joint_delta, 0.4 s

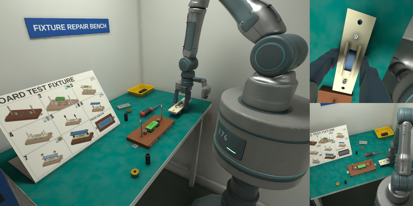R joints 74 43 130 -4 6 -107, 139 -378 34, -1 -1 -100, -60 80 0, 55. Torso joints 258. Base. Camera 589 408 483, -29 -85 -43, -95 32 0

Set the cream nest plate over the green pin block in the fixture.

R500472508509520492493 B500500500
